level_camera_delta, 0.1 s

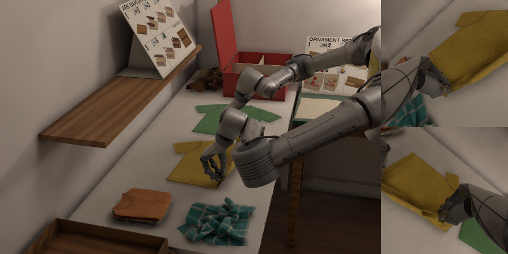R 147 791 1504, 26 96 -9, -90 28 34, 0, tips 17 44 134, 27 53 135, 5 52 135, -11 52 132. L 72 840 1295, 25 96 -9, 90 -27 -34, 0, tips 17 -42 135, 25 -55 136, 6 -53 135, -11 -52 132. Base. Camera 888, -2 45 89, 100 4 0

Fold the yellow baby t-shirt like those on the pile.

R479506508497500493500t506541476i491476487m501489493r500501500 L494502502497500492500t506456475i493526487m500510493r500500500 B500500500
